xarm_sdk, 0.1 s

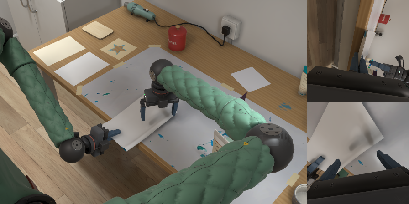R 729 151 63, -5 3 -100, 87 -50 -6, 110. L 587 232 5, 94 0 -34, 34 0 94, 2. Camera 36 -527 1070, 50 51 -70, 71 -70 0
right.set_servo_cartesian([729.1, 150.8, 63.5, -176.6, -0.3, 60.1])
right.set_gripper_position(848)
left.set_servo_cartesian([586.5, 231.5, 5.5, 109.8, 0.2, 90.0])
left.set_gripper_position(15)

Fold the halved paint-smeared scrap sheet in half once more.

right.set_servo_cartesian([740.0, 142.7, 64.6, -175.1, 5.2, 52.7])
left.set_servo_cartesian([586.8, 231.6, 4.9, 109.9, 0.1, 90.0])
left.set_gripper_position(0)
